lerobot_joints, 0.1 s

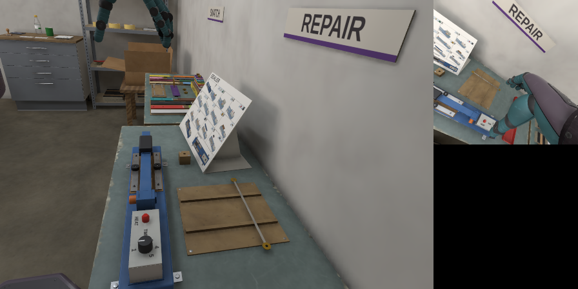R joints 96 38 104 116 -56 44 30, 473 -85 457, 0 0 -100, 100 0 0, 96, tips 15 -12 123, 21 106 124, 4 106 125, -13 107 122, -28 104 102. Torso joints 848. Base. Camera 498 -619 511, 25 86 -45, 97 -24 8
{"j1.pos": 95.6, "j2.pos": 38.3, "j3.pos": 103.5, "j4.pos": 115.6, "j5.pos": -55.8, "j6.pos": 44.3, "j7.pos": 29.8, "grip.pos": 100, "thumb_x.pos": 15.0, "thumb_y.pos": -12.0, "thumb_z.pos": 123.1, "index_x.pos": 21.1, "index_y.pos": 105.6, "index_z.pos": 124.2, "middle_x.pos": 4.0, "middle_y.pos": 106.3, "middle_z.pos": 125.3, "ring_x.pos": -12.5, "ring_y.pos": 106.7, "ring_z.pos": 121.6, "little_x.pos": -28.1, "little_y.pos": 104.3, "little_z.pos": 102.2, "t1.pos": 847.5, "forward.pos": 0.0, "left.pos": 0.0, "turn_left.pos": 0.0}

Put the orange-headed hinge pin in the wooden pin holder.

{"j1.pos": 95.6, "j2.pos": 38.3, "j3.pos": 103.5, "j4.pos": 115.6, "j5.pos": -55.8, "j6.pos": 44.3, "j7.pos": 29.8, "grip.pos": 100, "thumb_x.pos": 14.9, "thumb_y.pos": -12.0, "thumb_z.pos": 123.1, "index_x.pos": 21.1, "index_y.pos": 105.6, "index_z.pos": 124.3, "middle_x.pos": 3.9, "middle_y.pos": 106.3, "middle_z.pos": 125.3, "ring_x.pos": -12.6, "ring_y.pos": 106.7, "ring_z.pos": 121.6, "little_x.pos": -28.2, "little_y.pos": 104.3, "little_z.pos": 102.2, "t1.pos": 847.5, "forward.pos": 0.1, "left.pos": 1.7, "turn_left.pos": 0.1}
